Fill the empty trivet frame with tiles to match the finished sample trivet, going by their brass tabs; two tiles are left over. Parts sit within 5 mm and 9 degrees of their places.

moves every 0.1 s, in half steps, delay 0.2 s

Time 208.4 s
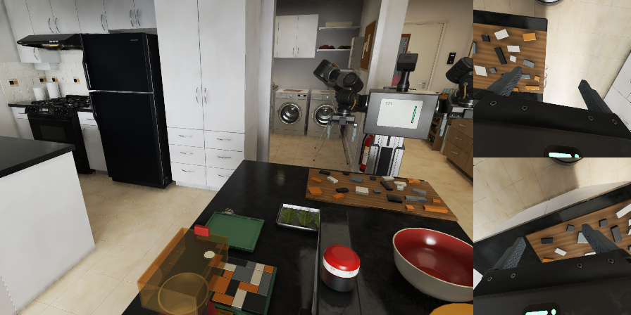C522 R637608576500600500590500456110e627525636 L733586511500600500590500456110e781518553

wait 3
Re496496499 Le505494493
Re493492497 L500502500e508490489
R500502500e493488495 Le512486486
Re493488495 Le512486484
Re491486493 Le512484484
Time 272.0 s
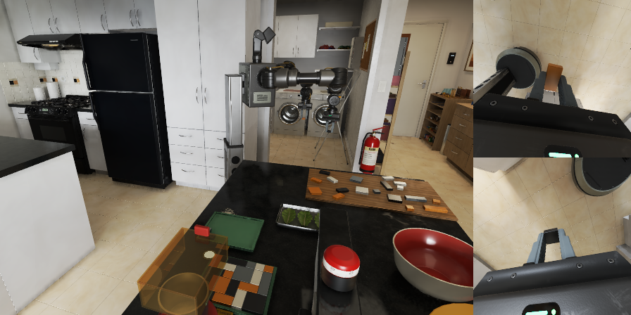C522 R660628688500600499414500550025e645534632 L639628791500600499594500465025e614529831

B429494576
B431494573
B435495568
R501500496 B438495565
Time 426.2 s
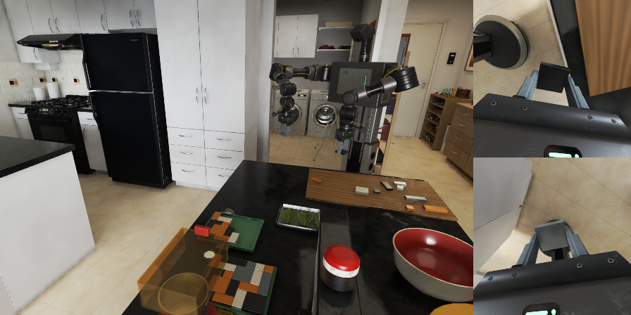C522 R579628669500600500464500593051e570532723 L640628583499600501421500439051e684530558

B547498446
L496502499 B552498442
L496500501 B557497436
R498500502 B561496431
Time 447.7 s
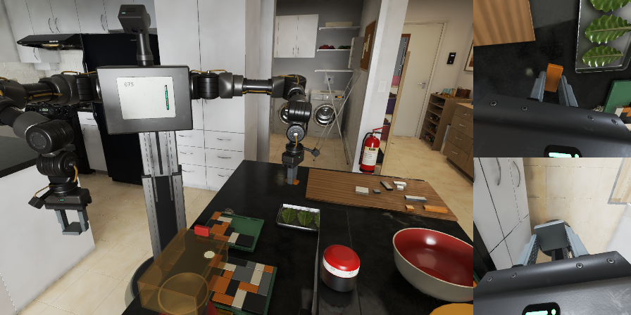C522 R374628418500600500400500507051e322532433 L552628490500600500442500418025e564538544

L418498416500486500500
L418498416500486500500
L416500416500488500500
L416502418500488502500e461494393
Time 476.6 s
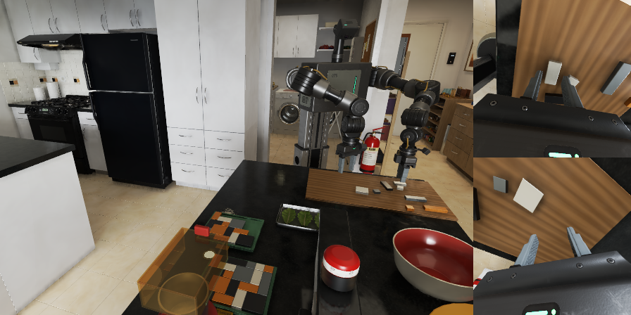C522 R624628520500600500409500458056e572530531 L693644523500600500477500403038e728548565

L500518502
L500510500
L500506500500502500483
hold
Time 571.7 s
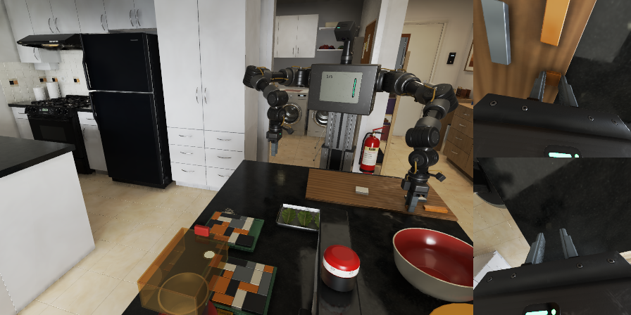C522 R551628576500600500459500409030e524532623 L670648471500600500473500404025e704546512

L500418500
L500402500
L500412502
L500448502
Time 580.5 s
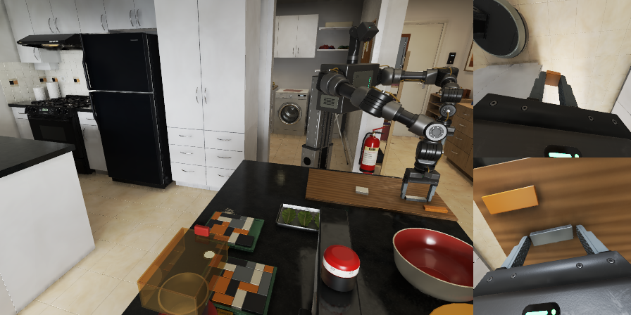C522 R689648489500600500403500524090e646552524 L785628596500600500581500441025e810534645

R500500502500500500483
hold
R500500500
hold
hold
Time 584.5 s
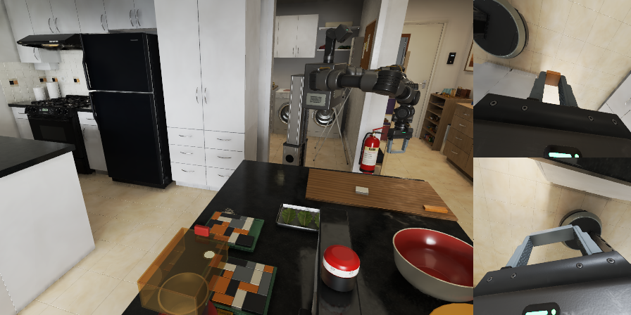C522 R719628589500600500401500483077e674534560 L771628680500600500598500479025e771534740

B463498547
R501502494 L501502494 B473499534
B484499519
R503504491 B493499509
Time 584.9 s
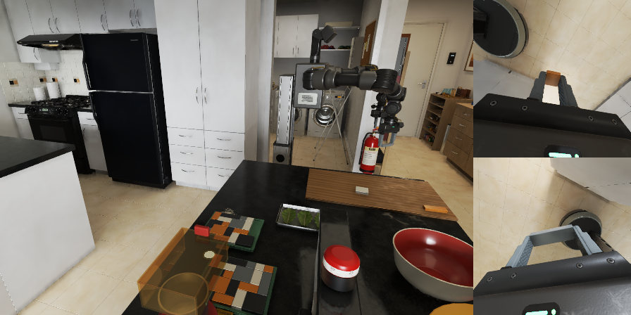C522 R719628611500600499405500469077e679534573 L757628709500600499600500494025e752534763

R503504493 L505502493 B496499504
B493499506
B488499510
L495496505 B483499513
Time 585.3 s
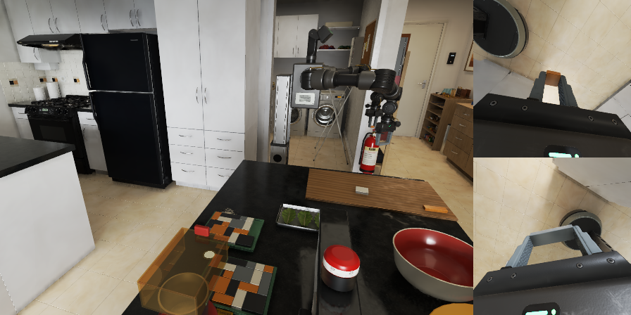C522 R718628615500600500406500465077e679534576 L753628714500600500600500497025e746534769

B478499517
B473499520
B468499523
R500500500 L500500500 B464499526
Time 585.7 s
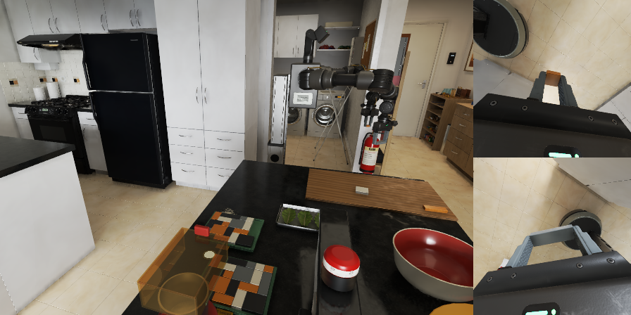C522 R715628622500600500408500461077e678534581 L746628723500600500600500502025e736534777

B460499531
B456498534
B452498538
R498498502 L496498503 B448498541
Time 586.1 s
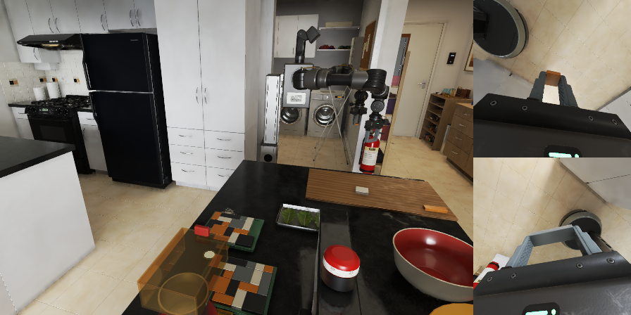C522 R707629636500600500412500453077e672534595 L728628739500600500599500511025e709534795

B444497544
B440497547
L496498501 B438497548
B435497550
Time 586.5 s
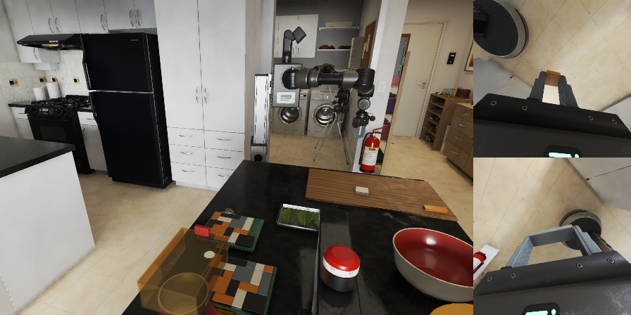C522 R694629655500600500419500442077e664534610 L700629760500600500597500524025e674534814

B433496554
B431496555
B428496556
B427496556
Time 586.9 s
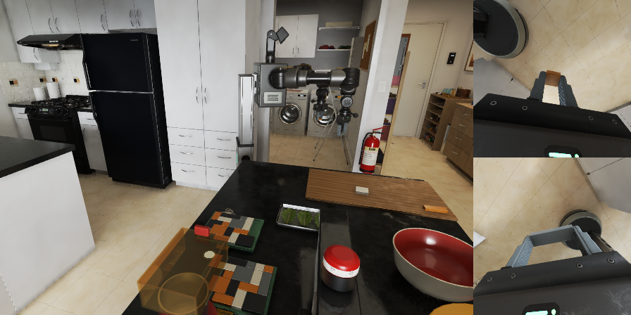C522 R674628676500600500429500430077e652534626 L664628781500600500592500539025e629534829

R498498498 L498498498 B425496559
B425496559
B423495561
B423495561
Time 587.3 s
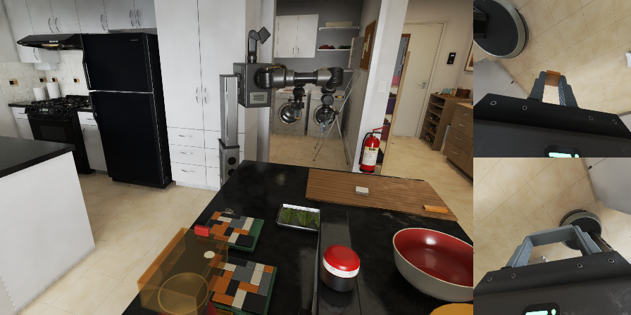C522 R651628692500600500440500420077e639534638 L626628794500600500585500552025e590534836

B423495560
B422496559
B424496559
B425496559
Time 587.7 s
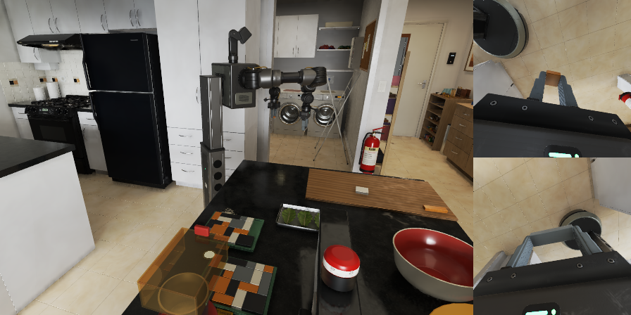C522 R621628708500600500456500410077e620534652 L578629803500600500574500567025e535534838

B425496560
B427496557
B427496556
B430496554
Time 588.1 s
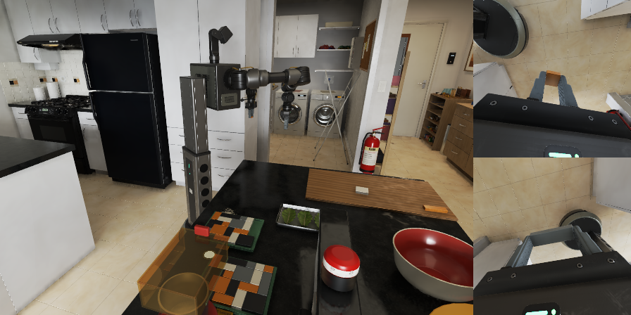C522 R590628716500600500473500404077e598534662 L530628803500600500561500579025e481534829

B433497552
B435497551
B438497548
B440497547
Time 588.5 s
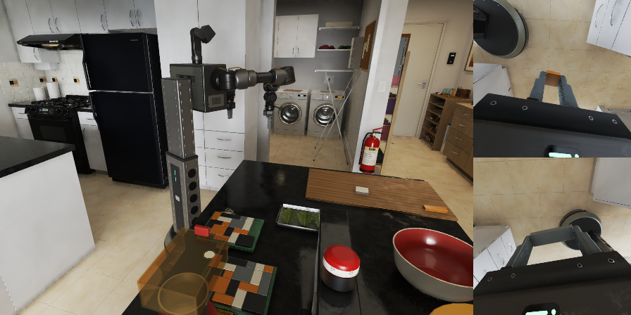C522 R559628720500600500489500401077e577534667 L486628795500600500547500588025e434534813

B444497544
B448498540
B452498536
B455498533
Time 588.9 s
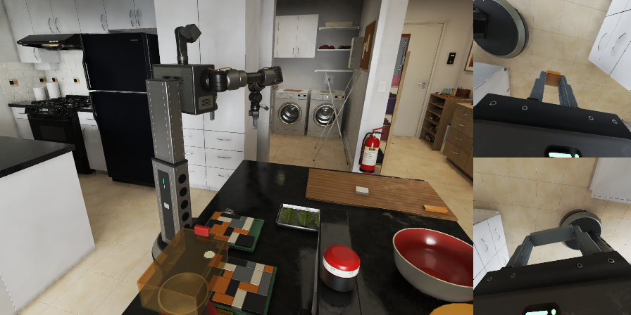C522 R530628719500600500505500400077e554534670 L446628781500600500532500595025e388534788

R504502499 L504500499 B459499531
B464499525
B468499523
L502500502 B473499520
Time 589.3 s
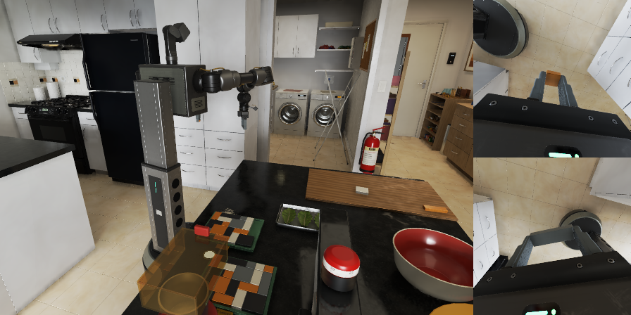C522 R514628715500600500514500401077e544534669 L424628770500600500524500597025e369534774

B478500515
R504500501 B483500511
B487500510
B492500508
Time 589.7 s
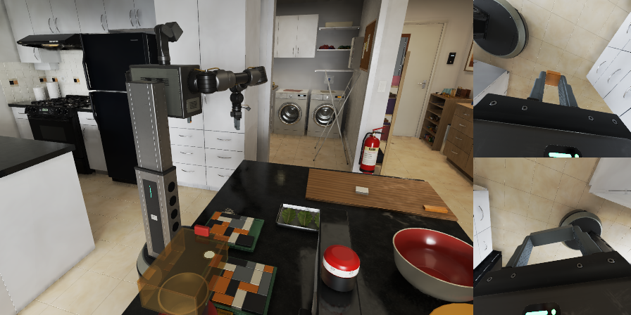C522 R503628712500600500521500402077e535534667 L409628760500600500517500599025e354534761

B496500504
B495500497
R500502502 B489500488
B480500476
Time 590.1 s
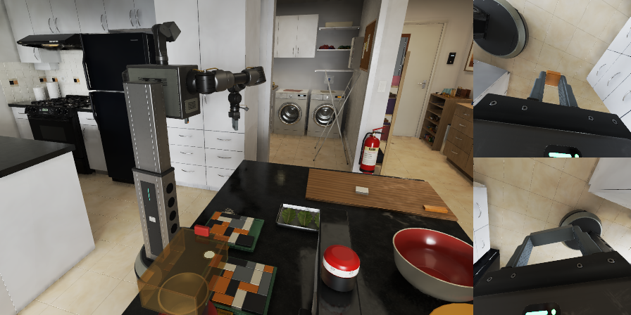C522 R500628710500600500522500403077e533534665 L405628757500600500516500599025e350534757

R500496490 L501496492 B471501464
L500494490 B463502453
R500496490 L503494491 B455502444
B448503437
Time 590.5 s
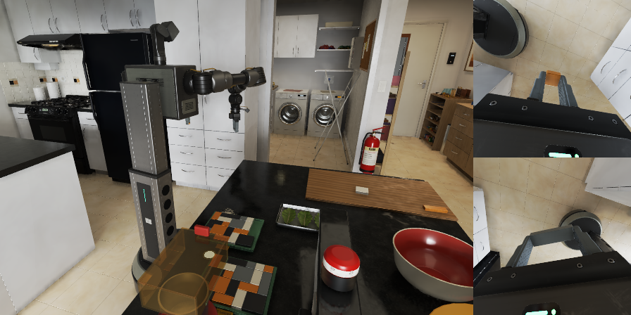C522 R501629698500600499517499401077e532534652 L410629750500600499521501598025e354534753

B443504430
R498498498 B438505424
L497498496 B434505422
L499498496 B430506418
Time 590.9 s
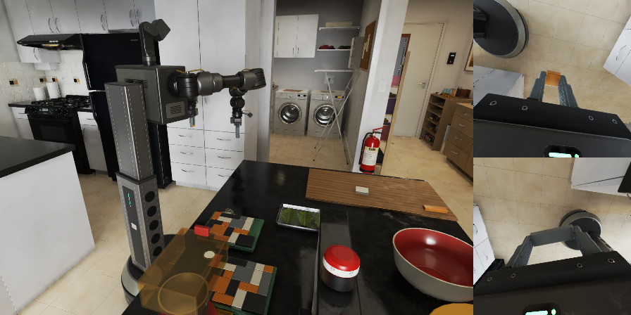C522 R503629654500600500497500400077e522534596 L424629724500600500540500592025e372534735

B428506416
B427506415
B428506417
B430506419
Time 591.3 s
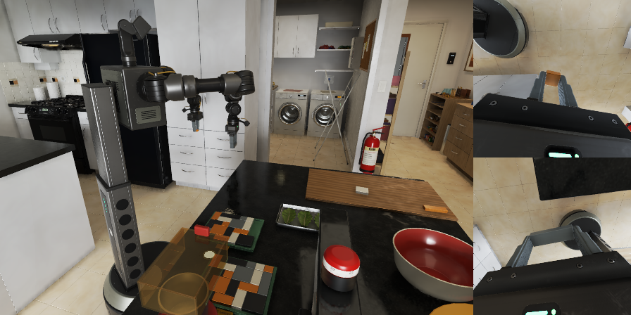C522 R492629602500600500473500404077e496534541 L432628688500600500561500579025e385534712

R498498502 B432506423
B436505428
L498500502 B441505434
B446504441
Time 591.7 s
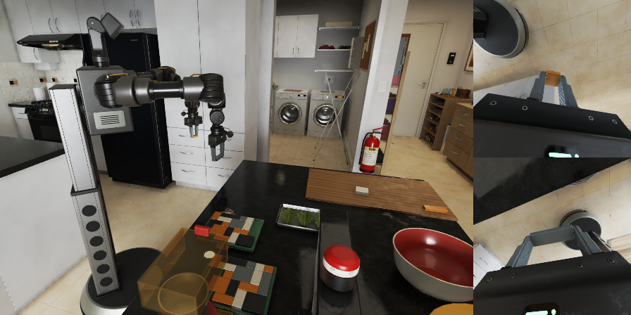C522 R470628555500600500451500413077e460534496 L432628653500600500578500563025e392534688

R501500504 B454503449
L501502506 B461503457
B468502464
R505502503 B476502475
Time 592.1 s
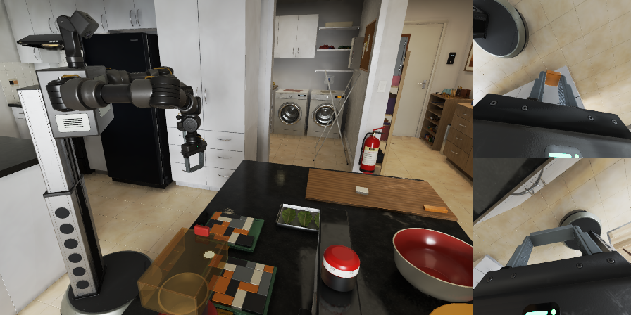C522 R448628527500600500438500421077e435534474 L426628630500600500587500550025e392534674

R503500504 B486501486
R503500506 L501502504 B495501493
B504501492
B514501483
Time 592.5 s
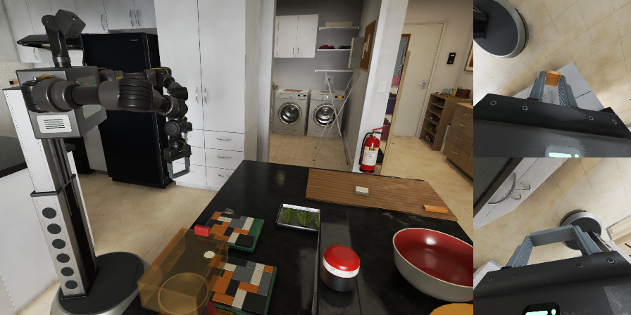C522 R435628514500600500432500427077e418534463 L421628619500600500591500542025e391534665

B525500469
R505504495 B534500455
L507500493 B542498444
R505504493 L507500493 B550497436
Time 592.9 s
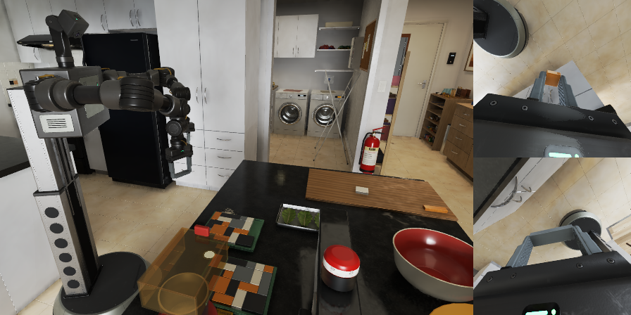C522 R440628511500600499429500430077e422534457 L431628615501600499592500538025e407534661

R501502496 B556497430
R500500498 B562496426
B566495420
B568494418
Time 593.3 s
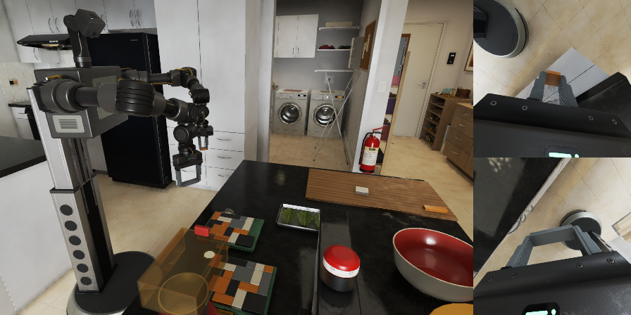C522 R453628488500600500418500443077e425534437 L462628592500600500598500522025e448534640

R501502494 L501502494 B567494420
B566494423
B564495428
B561495433
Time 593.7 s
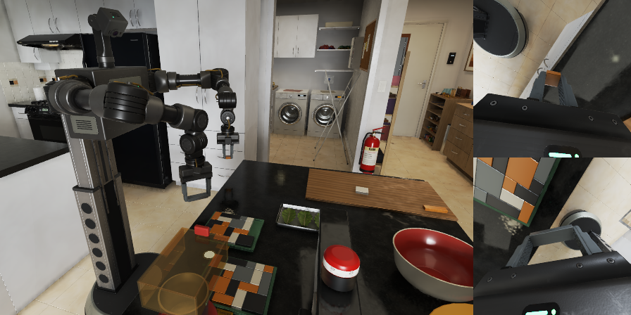C522 R462628459500600500408500461077e425534419 L493629560500600500600500502025e483534614

B554496440
B546496448
R498498502 L496496503 B538497459
B530498469
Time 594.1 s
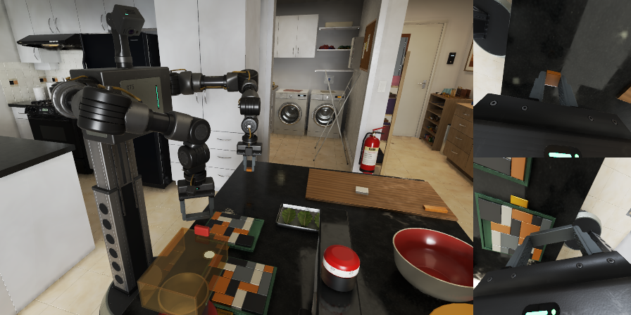C522 R466628429500600500402500480077e421534397 L516629522500600500598500482025e517534577

L495496507 B520498482
B509498491
R499496508 L499498508
hold
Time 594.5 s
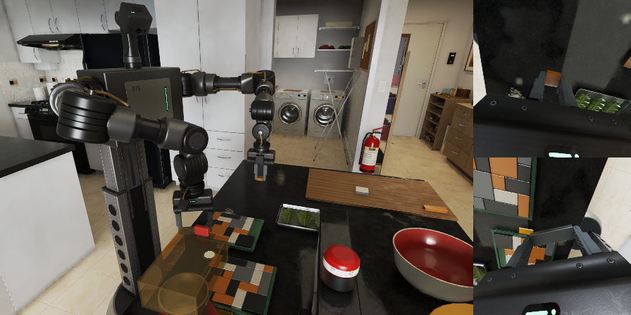C522 R466629413500600500400500490077e418534387 L525628501500600500596500472025e532534556

hold
hold
hold
hold
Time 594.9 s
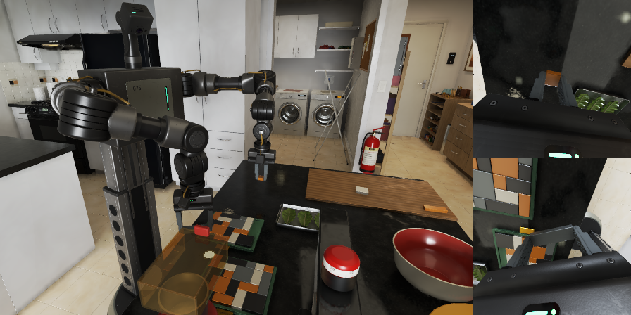C522 R466628415500600500400500490077e419534387 L525628502500600500596500472025e533534556

hold
hold
hold
hold
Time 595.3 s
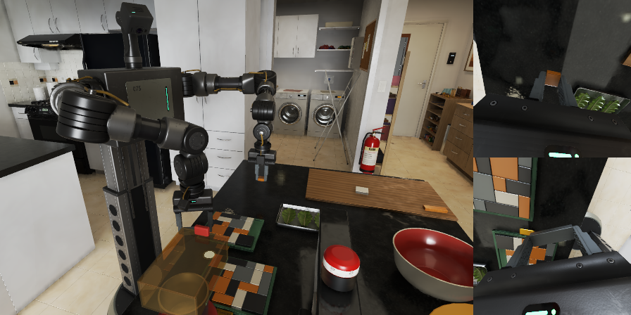C522 R466629414500600500400500491077e418534387 L525628501500600500596500472025e533534556

R520502511500488500500 B500500500
R540506524500472500500
R565508540500458500500
R581510550500448500500
